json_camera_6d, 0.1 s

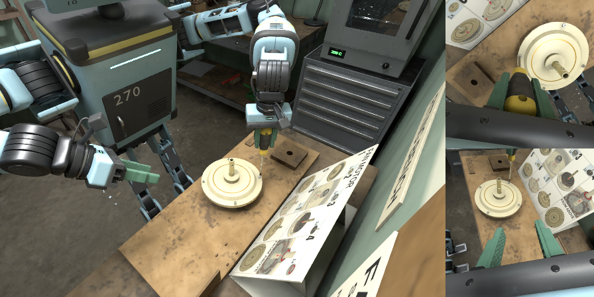R -163 56 531, 74 25 62, 57 27 -78, 46. L 119 -16 696, 3 72 70, -100 3 1, 31. Base. Camera 694, -2 -72 -69
{"right": {"position": [-0.163, 0.056, 0.531], "rotation": [0.360, -0.931, -0.056, 0.567, 0.266, -0.780], "gripper": 0.046}, "left": {"position": [0.119, -0.016, 0.696], "rotation": [0.015, 0.696, -0.718, -1.000, 0.030, 0.009], "gripper": 0.031}, "base": [0.000, 0.000, 0.000]}

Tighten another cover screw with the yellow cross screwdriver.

{"right": {"position": [-0.163, 0.056, 0.532], "rotation": [0.360, -0.931, -0.057, 0.567, 0.267, -0.780], "gripper": 0.046}, "left": {"position": [0.119, -0.014, 0.698], "rotation": [0.013, 0.696, -0.718, -1.000, 0.029, 0.009], "gripper": 0.000}, "base": [0.000, 0.000, 0.000]}
